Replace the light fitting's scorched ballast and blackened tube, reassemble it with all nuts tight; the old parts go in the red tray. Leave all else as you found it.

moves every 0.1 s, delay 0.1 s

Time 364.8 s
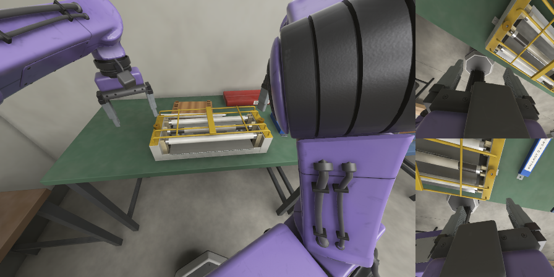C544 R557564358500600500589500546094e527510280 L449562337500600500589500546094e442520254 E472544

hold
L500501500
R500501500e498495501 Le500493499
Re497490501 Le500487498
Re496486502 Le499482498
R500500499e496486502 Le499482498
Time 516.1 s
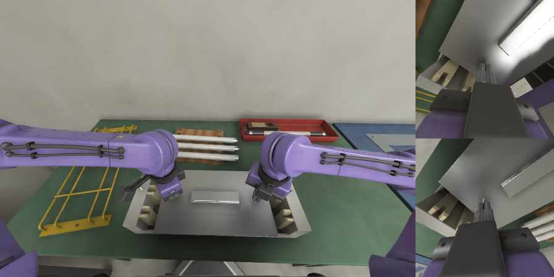C546 R540609295500600500419499558003e622563278 L475609297500600500539500408003e393541281 E500546

R501500500500569500500 L500500500500568500500
R501500500500568500500 L500500500500568500500e497524510
R501500500500568500500 L500500500500568500500
R501500500499568500500e499487495 L500500500500568500500e498524509
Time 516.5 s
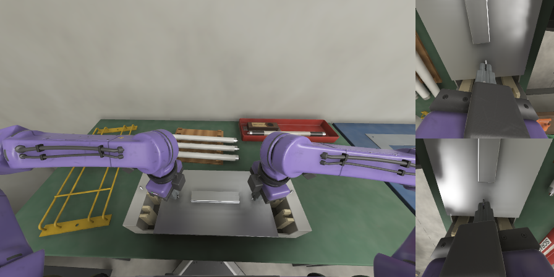C546 R540609295500600501488499599003e622558276 L475609297500600500459500409003e392549284 E500546

R501500500499569500500 L500500500500569500500
R501500500500569500500 L500500500500569500500e501525509
R501500499500569500500e499486494 L500500500500569500500
R501500499500568500500 L500500500500568500500
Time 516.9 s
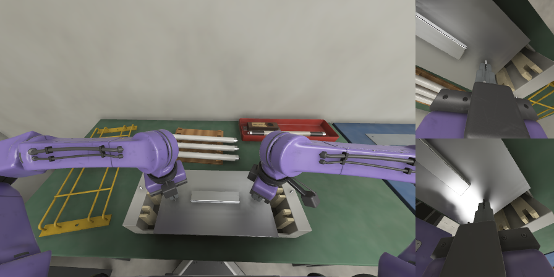C546 R540609295500600500565500576003e621552274 L475609297500600500405500469003e391557287 E500546

R501500499500568500500 L501500500500568500500
R501500499500568500500e497484492 L501500500500568500500e502524507
R501500499500568500500 L501500500500568500500
R500500499500568500500e496485493 L501500500500569500500
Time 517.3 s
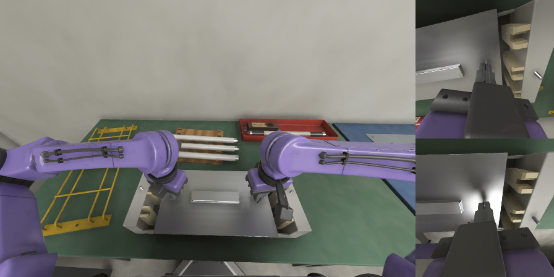C546 R540609295500600500600500504003e620547272 L475609297500600500413500549003e392565290 E500546

R500500499500569500500 L501500500500569500500
R500500499500569500500e494482492 L501500500500569500500e505527505
R500500499500564500500 L501500500500563500500
R500500499500555500500 L501500500500554500500
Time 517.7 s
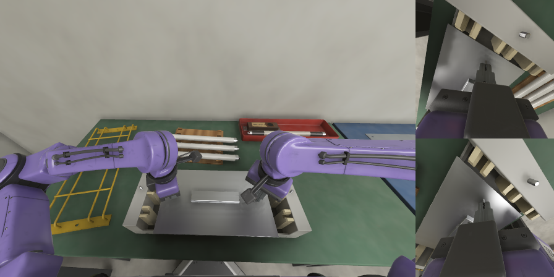C546 R540609295500600500570500429003e618541269 L475609297500600500477500597003e393573292 E500546

R500500499500539500500e495488494 L501500500500539500500
R500500499500522500500 L501500500500522500500
hold
hold
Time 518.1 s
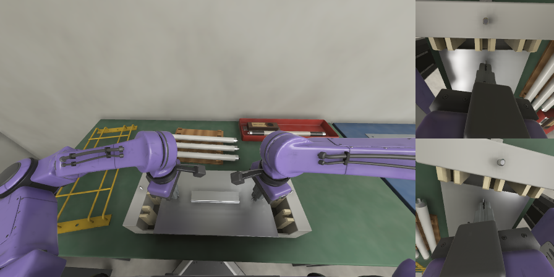C546 R540609295500600500533500406003e617536267 L475609297500600500520500598003e395579293 E500546

hold
R500500499500499500540 L501500500500500500540
hold
R500500500
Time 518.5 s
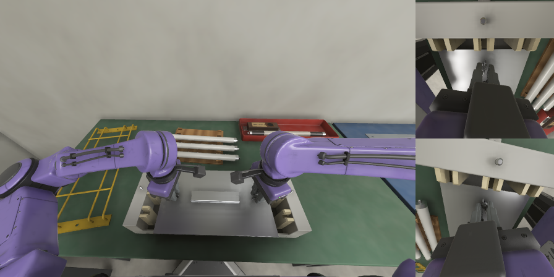C546 R540609295500600500532500405030e617536267 L475609297500600500522500598030e395579293 E500546

hold
R500500500500497500500 L500500499500497500500
R500500500500486500500 L500500499500486500500
R500500500500471500500 L500500499500471500500e496491498
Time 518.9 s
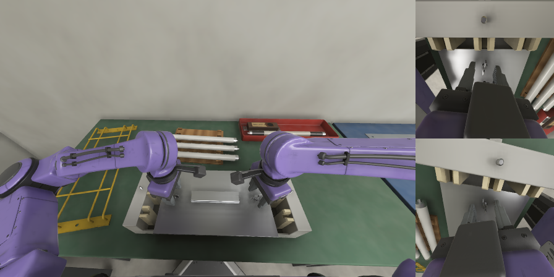C546 R540609295500600500534500406043e617536267 L475609297500600500519500598043e395579293 E500546

R500500500500454500500e505515508 L500500500500454500500
R500500500500442500500 L500500500500442500500
R500500500500435500500e506521510 L500500501500435500500e494477494
R500500500500433500500 L500499500500432499500
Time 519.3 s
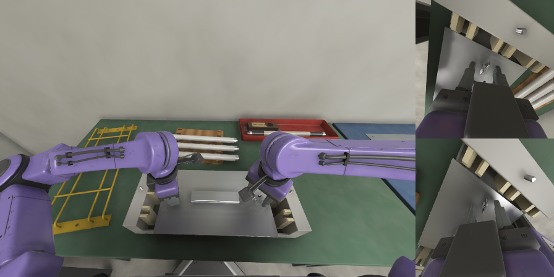C546 R540610295500600500579500438043e618540269 L475610296500600500465500594043e394574292 E500546

R500500500500432500500e505519509 L500499500500432499500e495477493
R500500500500432500500 L499500500500432500500
R500500500500432500500e503518508 L499500500500432500500e499477493
R500500500500432500500 L500500500500431500500
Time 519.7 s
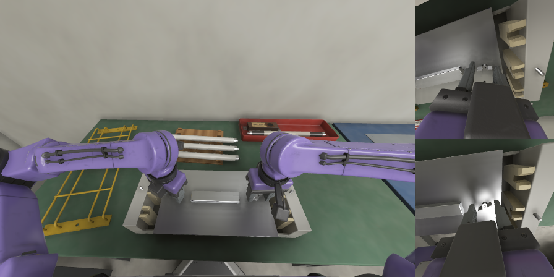C546 R540610295500600500599500515043e620547272 L475610297500600500407500538043e392566290 E500546

R500500500500431499500e502517508 L500499500500431500500e499478493
R500500500500431499500 L500499500500432500500
R500500500500432500500 L500499500500432500500e500479493
R500500500500432500500 L500500500500432500500
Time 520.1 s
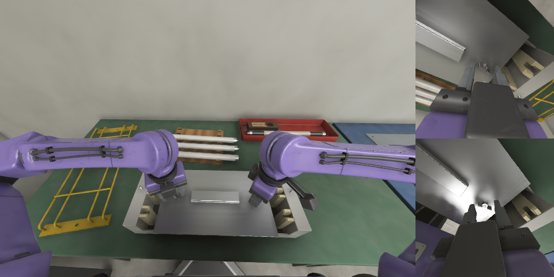C546 R540609295500600500547500589043e621553275 L475609297500600500414500448043e392555287 E500546

R500500500500432500500e502517506 L500500500500432500500e501479492
R500500500500431500500 L500500500500432500500
R500500500500431500500 L500500500500432500500e503478491
R500500500500432500500 L500500500500431500500
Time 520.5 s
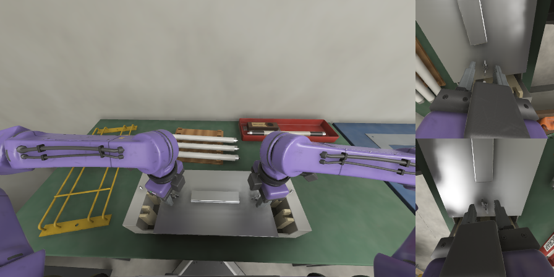C546 R540609295500600500476500597043e621558276 L475609297500600500470500405043e392550285 E500546

R500500499500432500500e500516506 L500500499500431500500e504478490
R500500500500432500500 L500499499500432500500
R500500500500431500500 L500499500500432500500e505478489
R500500500500432500500 L500499500500432500500
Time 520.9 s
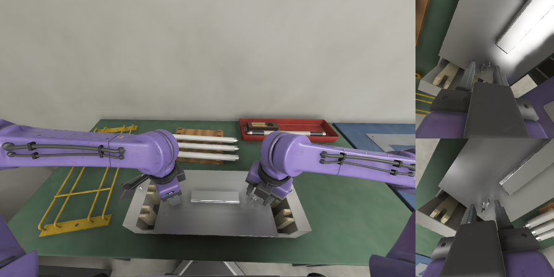C546 R540609295500600500413500549043e622563278 L475609296500600500550500413043e393542281 E500546

R500500500500432500500e499517506 L500500500500432500500e508477488
R500500500500432500500 L500500500500432500500
R500500500500431500500 L500500500500432500500e510475485
R500500500500431500500 L500499500501431500500
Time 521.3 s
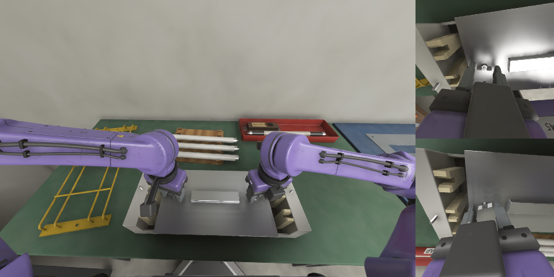C546 R540609295500600500405500469043e621568280 L475610296500600500598500478043e396533277 E500546

R500500500500432500500e497520505 L500500500500431500500e514474482
R500500499500432500500 L500500500500432500500
R500500500500432500500 L500500500500432499500e517475480
R500500500500433500500 L500499500501433500500
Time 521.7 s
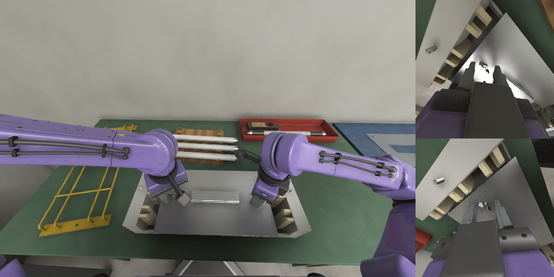C546 R540609295500600500469500405043e620576282 L475610297500600500576500565043e403521269 E500546

R500500500500441500500e495520504 L500499500501441500500e519478480
R500500500500452500500 L500499500500452500500
R500501500500470500500 L500500500500470500500
hold
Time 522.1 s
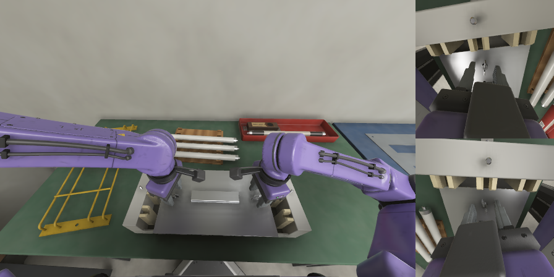C546 R540609295500600500526500403043e618581283 L475609297500600500528500596043e408515264 E500546

R499500500500496500500 L499500500500496500500
hold
hold
L500500500
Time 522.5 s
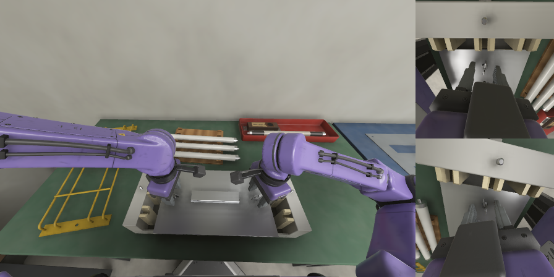C546 R540609295500600500533500405043e618582284 L475609297500600500520500598043e410514262 E500546

hold
R500500500500500500460 L500500500500500500460
R501500499500500500460 L500500500500500500460
R501500499500500500472 L500500500500500500472
hold
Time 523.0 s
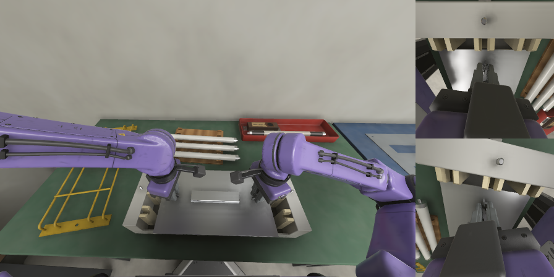C546 R540609295500600500533500405003e618582284 L475609297500600500521500598003e410514262 E500546

R501500499500507500500 L500500500500508500500
R500500499500520500500 L500500500500521500500e490509509
R500500499500538500500 L500501500500538500500
R500500499500553500500 L500501500500552500500e479522520
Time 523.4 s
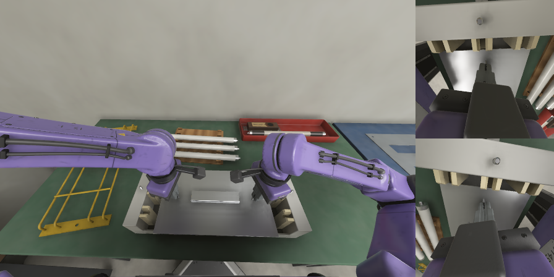C546 R540609295500600500525500403003e618582283 L475609297500600500529500596003e409515263 E500546

R501500499500563500500e505482495 L500501500500562500500
R501500499500567500500 L500501500500567500500
R501500499500569501500 L500501500500569500500e481529521
R501500499500569501500 L500501500500569500500
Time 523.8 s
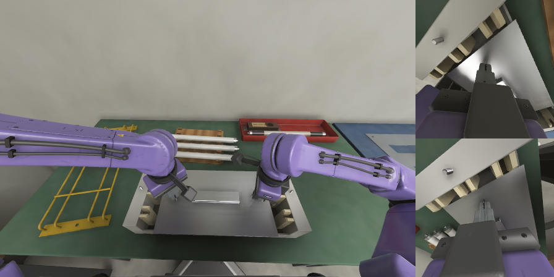C546 R540609295500600501458501409003e620576282 L475610296500600500583500556003e402523270 E500546

R501500499500569501500 L500501500500568500500e485529519
R501500499500569500500e504483494 L500501500500568500500
R501500500500570500500 L500501500500568500500
R501500500500570500500 L500501500500569500500e491527515
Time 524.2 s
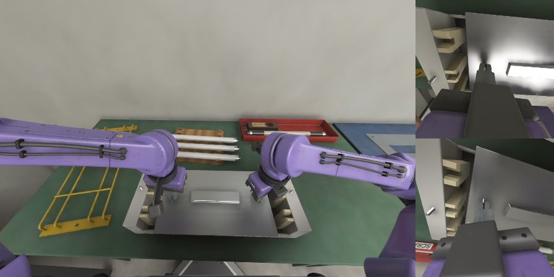C546 R540610295500600500405500469003e621569280 L475610296500600500597500476003e396533276 E500546

R501500500500570500500e501485495 L500501500500569500500
R501500499500569500500 L500501500500569500500
R501500499500569500500 L500501500500568500500e495525512
R501500499500569500500 L500501500500568500500
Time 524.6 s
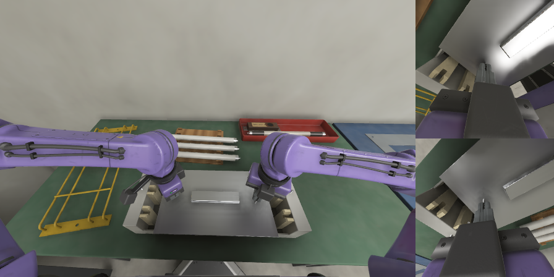C546 R540610295500600500413499550003e622564278 L475610297500600500548500412003e393541281 E500546

R501500499499569500500e499485495 L500501500500568500500e497525511
R501500499499569500500 L500501500500569500500
R501500499499569500500e499486495 L500501500500569500500e498524510
R501500499499570500500 L500501500500569500500
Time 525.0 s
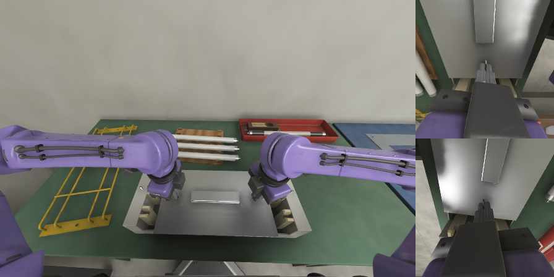C546 R540610295500600501477499597003e622558276 L475610296500600500468500405003e392549284 E500546

R501500499500570500500e499486494 L500501500501568500500e499524509
R501500499500569500500 L500501500501568500500
R501500499500569500500 L500501500501568500500e501526508
R501500499500569501500 L500501500500569500500
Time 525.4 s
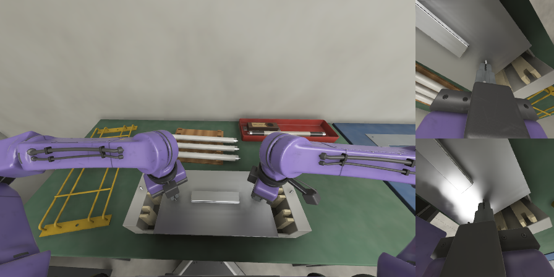C546 R540610295500600500557500582003e621553274 L475610296500600500409500459003e391557287 E500546

R501500499500569501500e498486492 L500501500500569500500
R501500499500569500500 L500501500501569500500
R501500499500569500500e497485493 L500501500501568500500e503525507
R501500499500570500500 L500501499501568500500
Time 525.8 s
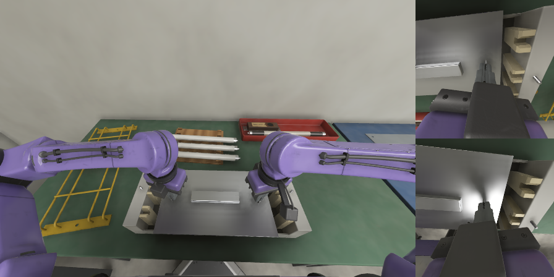C546 R540610295500600500599500514003e620547272 L475610297500600500408500540003e392565290 E500546

R501500499500570500500e495483492 L500501499500569500500e505527506
R501500499500569500500 L500501499500569500500
R501500499500564500500e494482490 L500501499500564500500
R501500499500556500500 L500501500500555500500
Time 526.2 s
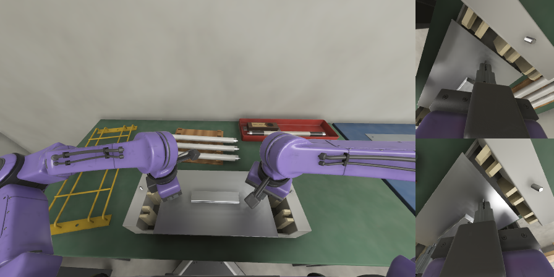C546 R540610295500600500571501429003e618540268 L475610296500600500476500597003e394576292 E500546

R501500499500540500500 L500501500500539500500
R501500499500523500500 L500501500500522500500
Re499499500
hold
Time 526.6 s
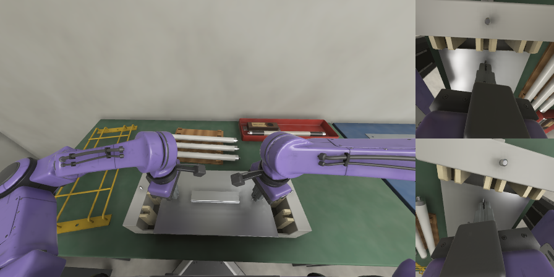C546 R540610295500600501535501406003e617536266 L475610297500600500519500598003e395579293 E500546

hold
hold
R500500499499500500540 L500501499500500500540
hold
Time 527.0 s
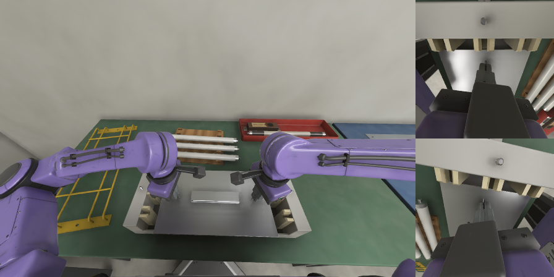C546 R540610295500600501532501405003e617537267 L475610297500600500521500598003e395579293 E500546

hold
hold
hold
hold
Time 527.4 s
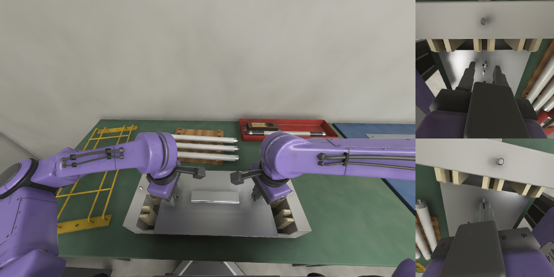C546 R540610295500600500532500405008e617536267 L475610296500600500522500598043e395579293 E500546

hold
hold
R500500500500493500500 L500500500500492500500e499501500
R500500500500479500500 L500500500500479500500
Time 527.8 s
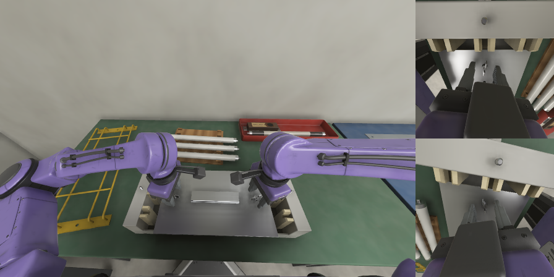C546 R540610295500600500533500405043e617536267 L475610296500600500521500598043e394579293 E500546

R500500500500462500500 L500500500500462500500
R501500500500447500500e506516507 L500499501500447500500e495481497
R500500500500438500500e507520510 L500499501500438500500
R500500500500434500500 L500500500500434500500
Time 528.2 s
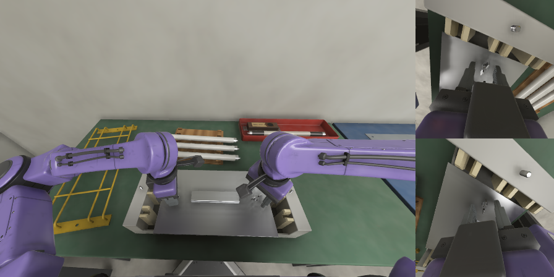C546 R540610295500600500572500431043e618539268 L475610297500600500474500597043e394576292 E500546

R500500500500432500500e505519509 L500500500500432500500
R500500500500432500500 L500500500500431499500
R500500500500431500500e504518508 L500499500500431499500e497477493
R500500500500432500500 L500499500500432500500
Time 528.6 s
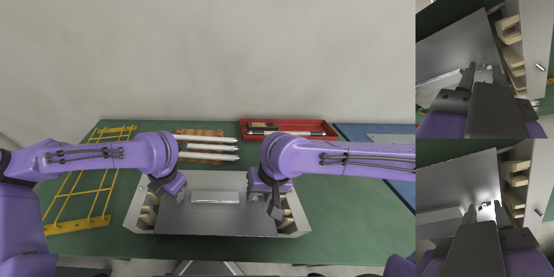C546 R540610295500600500600500505043e620546271 L475610297500600500412500547043e392567290 E500546

R500500500500432500500e503517508 L500500500500432500500e499479493
R500500500501432500500 L500500500500432500500
R500500500501431500500 L500500499500432500500e500479493
R500500500500431500500 L500499500500432500500
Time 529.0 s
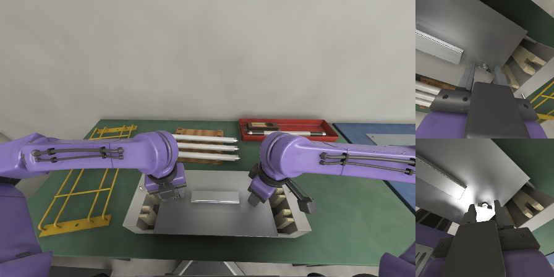C546 R540610295500600500564500577043e621552274 L475610296500600500406500467043e391559288 E500546

R500500500500432499500e501516507 L500500500500432500500e502479493
R500500500500432499500 L500500500500432500500
R500500500500432500500 L500500500500432500500e503479492
R500500500500431500500 L500499500500431500500
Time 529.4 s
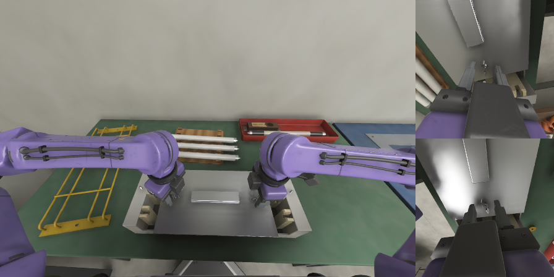C546 R540610295500600500487500599043e621557276 L475610296500600500460500408043e392551285 E500546

R500500500500432500500e501517505 L500499500500431500500e504478491
R500500500500432500500 L500500500500432500500
R500500500500432500500 L500500500500432500500e505478490
R500500500500431500500 L500500500500432500500
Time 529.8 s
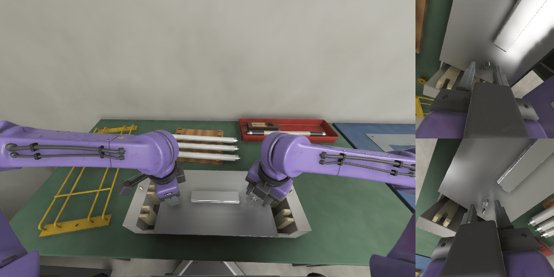C546 R540610295500600500418500558043e622562278 L475610297500600500541500409043e393543282 E500546

R500500500500431500500e499517505 L500499499500432500500e507476487
R500500500500431500500 L500499500500432500500
R500500500500432500500 L500500500500432500500e509476486
R500500500500432500500e499519505 L500500500500431499500
